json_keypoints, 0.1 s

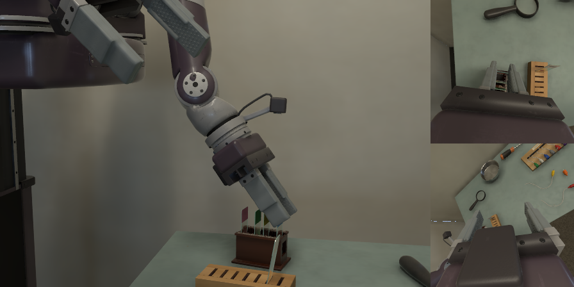R 324 -364 307, 72 -13 -69, -39 -89 -24, 94. L 426 -110 80, 59 -14 -79, -24 -97 -1, 26. Camera 470 -860 292, -19 97 -15, 98 19 0
{"right": {"points": [238.3, -348.5, 388.9, 346.7, -313.8, 320.4, 301.7, -414.9, 292.9]}, "left": {"points": [354.4, -93.1, 174.9, 420.3, -132.2, 79.7, 431.3, -87.7, 80.1]}}

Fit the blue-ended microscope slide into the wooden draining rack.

{"right": {"points": [238.1, -348.6, 388.7, 346.6, -314.0, 320.3, 301.6, -415.1, 292.8]}, "left": {"points": [354.9, -93.0, 175.0, 421.4, -129.7, 79.9, 431.2, -90.1, 80.2]}}
